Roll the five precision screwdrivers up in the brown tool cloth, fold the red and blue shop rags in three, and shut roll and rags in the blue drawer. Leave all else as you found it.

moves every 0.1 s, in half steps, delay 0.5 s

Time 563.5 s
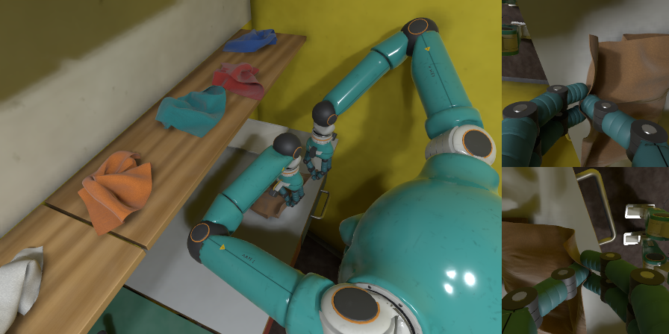C545 R538686422496600497575501434000t500494646i512504647m488504648e600587446 L514686394505600506425499566000t500505647i512494647m488495647e465641334

R505510497498500498500 L505510497498500498500
R509518491495500495500 L509520493495500493500
R514528488493500493500 L514530488493500491500
R514536486491500491500 L517536484491500491500
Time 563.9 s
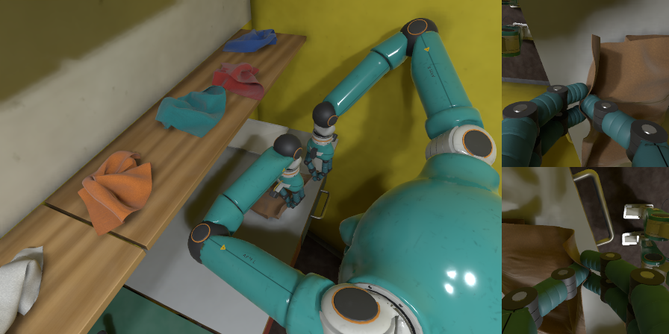C545 R539686421497600496575500434000t500494646i512504647m488504648e599587446 L514686394505600506425500566000t500505647i512494647m488495647e465642334

R514542486493500491500 L514540486493500493500
R512540488495500495500 L512540490495500493500
R509532491496500497500 L509534491497500495500
R507522495496500497500 L505524495496500497500
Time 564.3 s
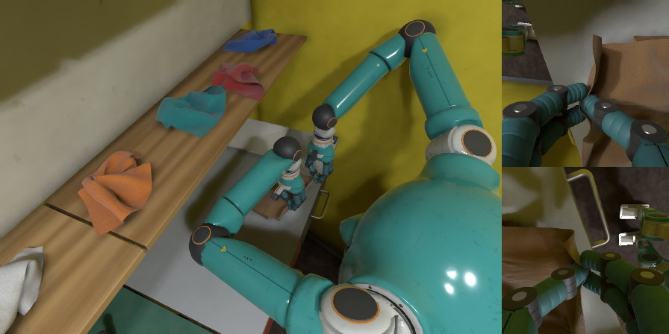C545 R540689420499600494575496434000t500494646i512504647m488504648e599588446 L516689393508600504425504566000t500505647i512494647m488495647e465643333

R502510498 L502510498
hold
hold
R500502500 L500500500
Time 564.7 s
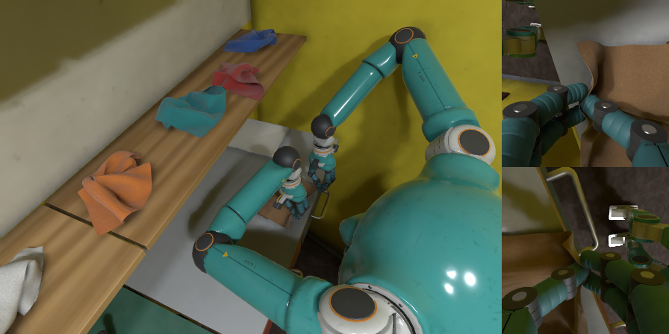C545 R543697417505599489575489434000t500494646i512504647m488504648e595593448 L519697390514599499425511566000t500505647i512494647m488495647e466649332

R502506498498500498500 L505504495500500498500
R505510497 L510510489498500498500
R505510495498500498500 L512512488496500497500
R507512493498500498500 L514512490
R507514495498500498500e490502498 L514514490498500498500
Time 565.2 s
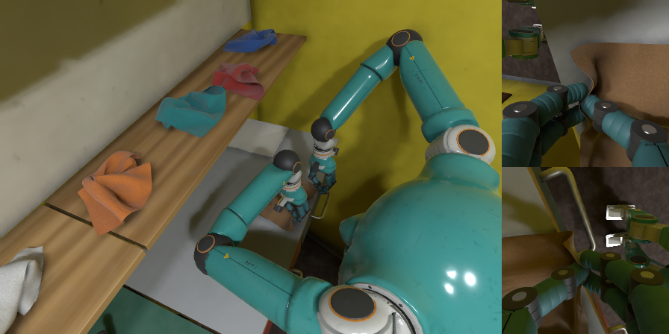C545 R544699417505599488575488434000t500494646i512504647m488504648e594595448 L520700389514599498425512565000t500505647i512494647m488495647e467651331

R505512497 L512514490
R502506498 L507508493
hold
hold
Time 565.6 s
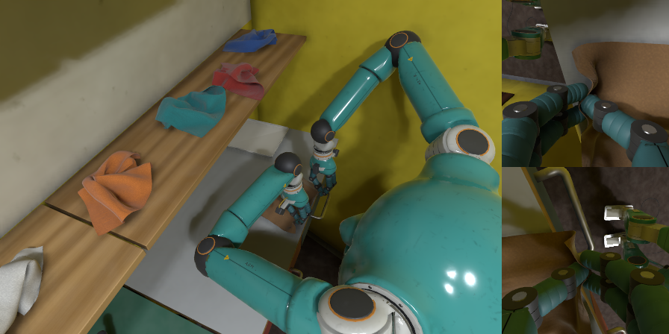C545 R544701416507599487574486435000t500494646i512504647m488504648e593596449 L521701388516599497426514565000t500505647i512494647m488495647e467652331

hold
R505500495t500506497i500496498m500495497 L505498495t500493496i500505497m500505497
R510498489t500497499i500505499m500504499 L512498490t500503498i500496499m500496499
R514490486t500486499i500515499m500515499 L514490486t500515499i500487499m500486499
